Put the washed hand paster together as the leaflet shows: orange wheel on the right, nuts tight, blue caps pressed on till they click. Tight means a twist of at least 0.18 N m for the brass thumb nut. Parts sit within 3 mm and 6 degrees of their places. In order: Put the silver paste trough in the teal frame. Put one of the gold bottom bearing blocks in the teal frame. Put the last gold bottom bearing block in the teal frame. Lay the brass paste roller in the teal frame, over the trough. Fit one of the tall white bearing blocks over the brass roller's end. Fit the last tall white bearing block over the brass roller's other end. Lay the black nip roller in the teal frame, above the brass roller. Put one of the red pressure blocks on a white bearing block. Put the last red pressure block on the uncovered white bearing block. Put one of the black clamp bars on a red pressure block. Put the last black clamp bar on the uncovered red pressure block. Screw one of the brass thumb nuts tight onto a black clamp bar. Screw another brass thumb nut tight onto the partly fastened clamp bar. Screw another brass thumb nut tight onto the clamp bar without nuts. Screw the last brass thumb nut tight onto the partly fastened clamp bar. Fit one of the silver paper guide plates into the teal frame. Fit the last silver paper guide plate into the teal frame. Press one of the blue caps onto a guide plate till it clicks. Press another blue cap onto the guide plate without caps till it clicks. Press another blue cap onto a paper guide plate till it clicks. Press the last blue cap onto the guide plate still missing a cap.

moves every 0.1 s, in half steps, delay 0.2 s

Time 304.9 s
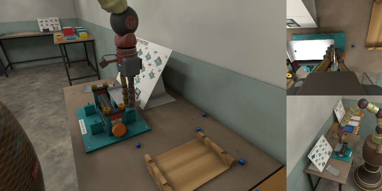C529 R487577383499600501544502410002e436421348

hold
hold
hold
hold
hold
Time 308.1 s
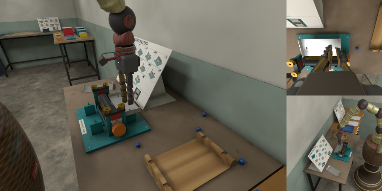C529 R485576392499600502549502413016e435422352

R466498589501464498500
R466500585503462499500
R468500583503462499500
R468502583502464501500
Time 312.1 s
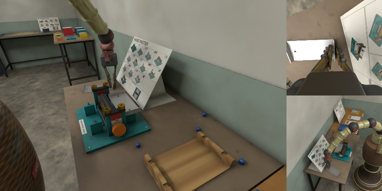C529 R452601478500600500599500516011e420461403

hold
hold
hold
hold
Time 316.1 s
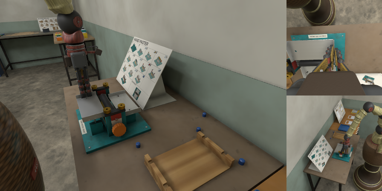C529 R438577407499600498456501590002e411417361

R499512497
R499510497
R499508497
R499508497
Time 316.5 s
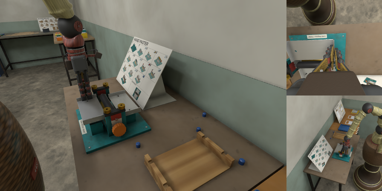C529 R437581407500600497456502590002e412420363

R499508497
R499508497
hold
R498498496500500500510
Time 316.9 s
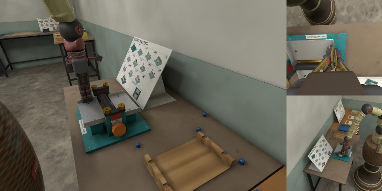C529 R438584407500600498456502590002e413421365

R498496496500500500506
hold
hold
hold
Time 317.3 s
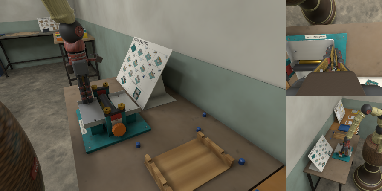C529 R437585407500600498456502590002e413422365

R498498499
hold
hold
R499486497
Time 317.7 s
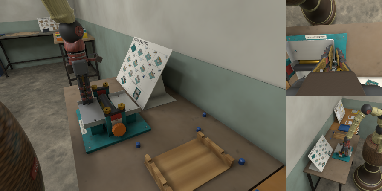C529 R437585407500600497456502590012e413422366

R500472496500500500516
R506452483
R515438467500502500500
R535434444501522498500
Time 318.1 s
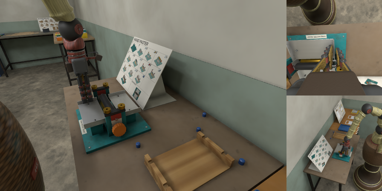C529 R438582407500600497456503590012e412420364

R554440423501546498500
R570450416500564500500
R581458418500574500500
R587468420500578500500
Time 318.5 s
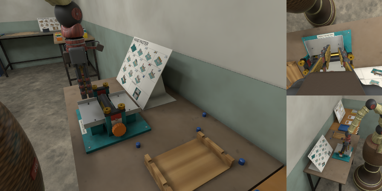C529 R445569396501600498471502596028e411411350

R592478423499582497500
R596490425499584497500
R597502426499584497500
R596520432498582499500
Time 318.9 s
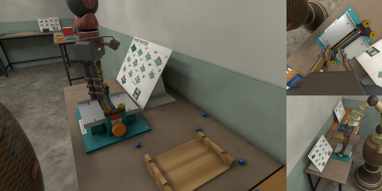C529 R463563379499600500528500596028e416408339

R590536438498576499500
R574556449499568497500
R556568462499560497500
R535570474499548497500
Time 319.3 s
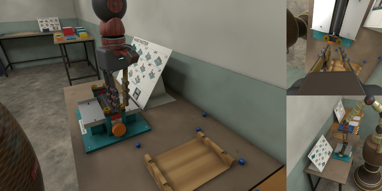C529 R484567364499600500577501563028e429412335

R521566485499536497500
R511558490499522497500
R504548493
R500532496
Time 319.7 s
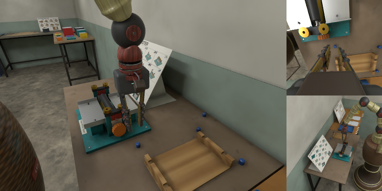C529 R493582358499600501595501531028e442422336

R499518497
hold
R498500499
hold
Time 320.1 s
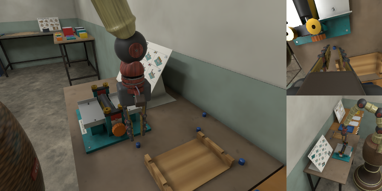C529 R493590357500600500596500528028e447428338

hold
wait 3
R499504497
R500514496
R500524496
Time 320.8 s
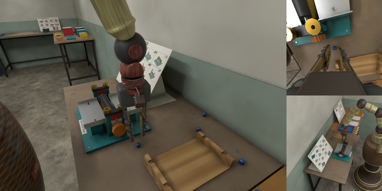C529 R493590358500600500596500528028e447428338

R500528496
R499528497
R499522497
R498514499
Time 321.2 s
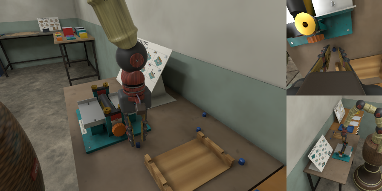C529 R494596357500600500596500528028e450432339

R498506499
R499502497
hold
hold
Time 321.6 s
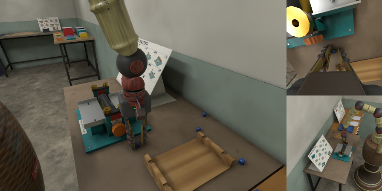C529 R494600357500600500596500528028e452435340

hold
R498496499500500500479
hold
hold
hold
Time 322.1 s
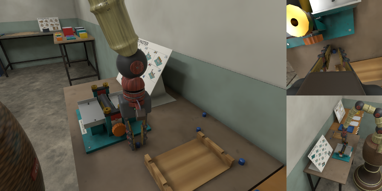C529 R494600357500600500596500528028e452435340

hold
hold
hold
hold
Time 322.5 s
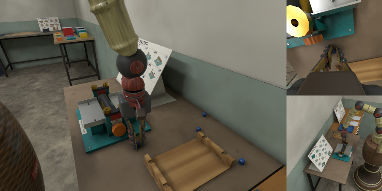C529 R494600357500600500596500528015e452435340

hold
hold
hold
hold
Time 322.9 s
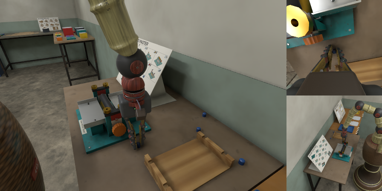C529 R494600357500600500596500528014e452435340

R499486497
R498472499
R501448503500502500500
R503430511
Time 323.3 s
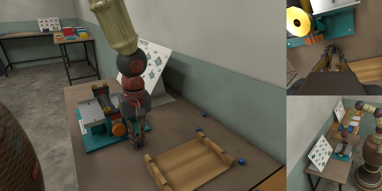C529 R494598357500600500596500528014e451434340

R507422530500504500500
R515426552500508500500
R523438570499508502500
R524452583499508502500
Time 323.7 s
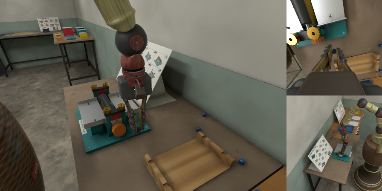C529 R495584362501600500597499525014e444426339

R506462586502508501500
R481470580502508501500
R456480560503508499500
R441492539503506499500
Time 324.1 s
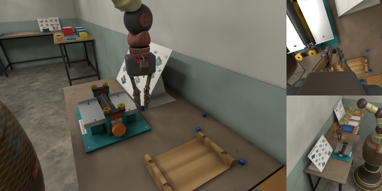C529 R498575380500600499598500519014e441423346

R444506519502504501500
R460514508
R478516501502502501500
R491514499
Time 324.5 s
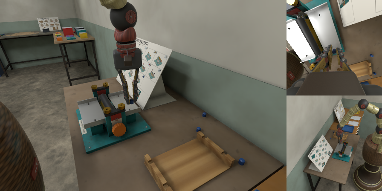C529 R487574388500600499599500515014e435421350

hold
R497498498
hold
hold
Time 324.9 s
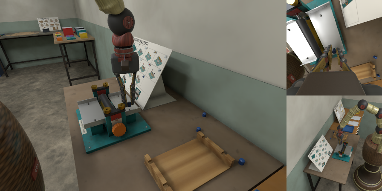C529 R485577389500600500599500515014e435422351

hold
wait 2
R500504496
R500510496
R500512496
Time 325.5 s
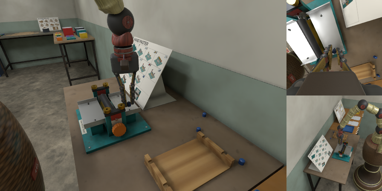C529 R485577389500600500599500515014e435422351

R499510497
R499510497
R498508499500500500500
R498508499
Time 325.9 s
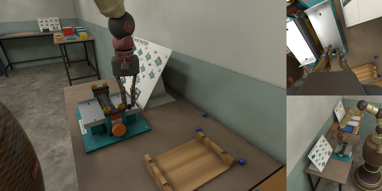C529 R485580388500600500599500515014e436424352

R499508497
R499508497
R499508497
R499508497
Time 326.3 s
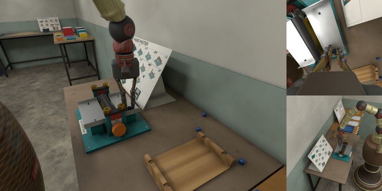C529 R485583389500600499599500515014e438426353

R499510497
R499510497
hold
R499504497
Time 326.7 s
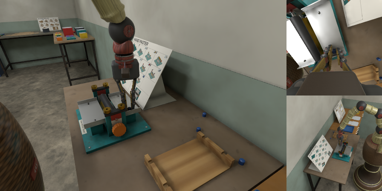C529 R485583388500600499599500515014e438426353

R499500497
R499496497
R499492497
hold
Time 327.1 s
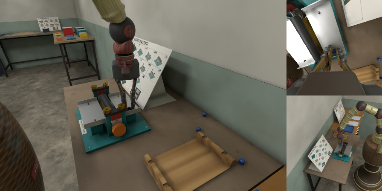C529 R485583388499600499599501515014e438426353

hold
R499490497498500499510
R501490498498500499508
hold
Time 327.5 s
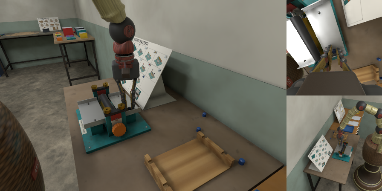C529 R485583388500600500599500515014e438426353

hold
hold
R499494497
R497500498500500500500
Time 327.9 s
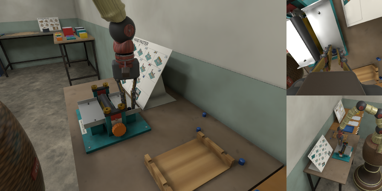C529 R485582389500600499599500515019e438426353

hold
hold
hold
R498484496
R502470497500500500505
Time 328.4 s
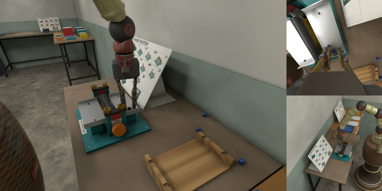C529 R485582389500600499599500515022e437426353

R526460500
R554462500
R584480500500502500500
R603500497
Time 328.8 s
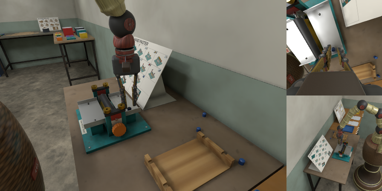C529 R487578389500600499599500515022e436423352

R608510492500502500500
R607514486
R602516479501502498500
R602516476
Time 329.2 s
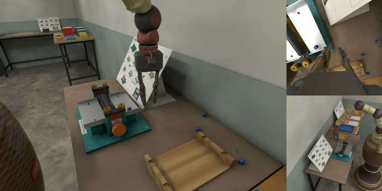C529 R508577388499600499599501514027e447429351

R602518471502502497500
R600520468
R591520467501502498500
R579520467
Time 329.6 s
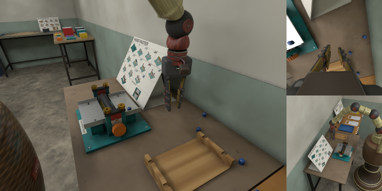C529 R531581383499600500599501512027e460440349

R562520472499502497500
R543520480
R525516487
R510514492
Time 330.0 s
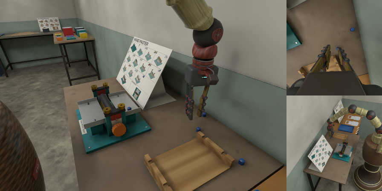C529 R548587377499600500599501511027e471451346

R502506497
hold
R498496499501500498500
hold
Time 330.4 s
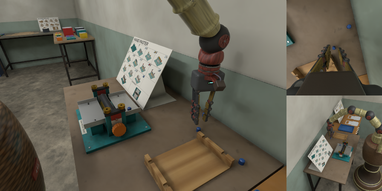C529 R552590375499600500599501511027e473455346

hold
hold
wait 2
R497506498
R496516495
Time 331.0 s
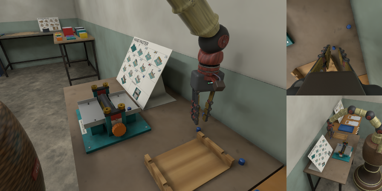C529 R552590375500600500599500511027e473455346

R496526495
R498528496
R497528498
R497524498
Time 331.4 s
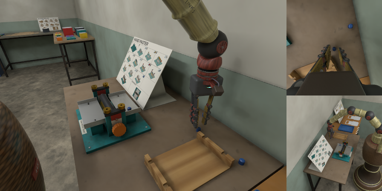C529 R552595375500600500599500511027e474457346

R498516496
R499506497
R499500497
hold
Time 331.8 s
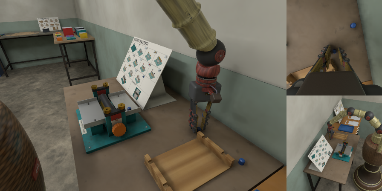C529 R552600375500600500599500511027e475461347

R498496499500500500480
hold
hold
hold
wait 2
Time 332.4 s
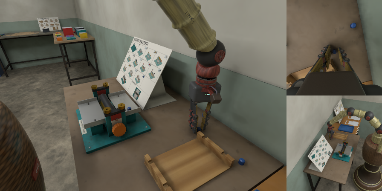C529 R552600375500600500599500511027e475461347

hold
hold
hold
hold
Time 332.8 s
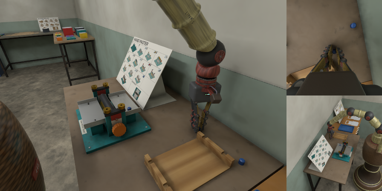C529 R552600375500600500599500511015e475461347

hold
hold
R498484496
R495470497
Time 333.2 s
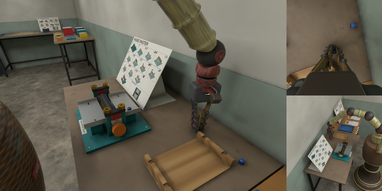C529 R552600375500600500599500511014e475461347

R480448497
R459434498500502500500
R437426496
R419430495499502502500
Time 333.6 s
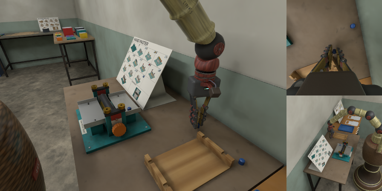C529 R549593375500600500599500511014e473456346

R412436495
R409442496501504503500
R406448496
R403452494500502504500
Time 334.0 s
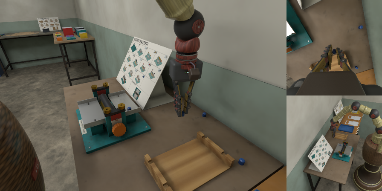C529 R532579374501600500600499509014e461438344

R400456495498504503500
R397460495
R397464495501502503500
R395468494501502503500
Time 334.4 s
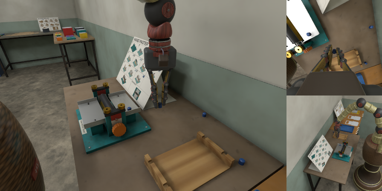C529 R511569374501600500600499506014e446424342

R395470494501504503500
R394476493
R393484495499504502500
R394492496
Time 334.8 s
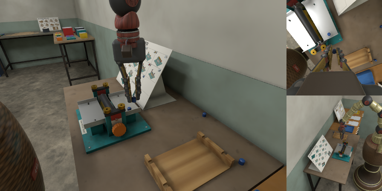C529 R489562374501600500600499504014e430414339

R394504496500502504500
R400518495
R419538495501502503500
R441552497
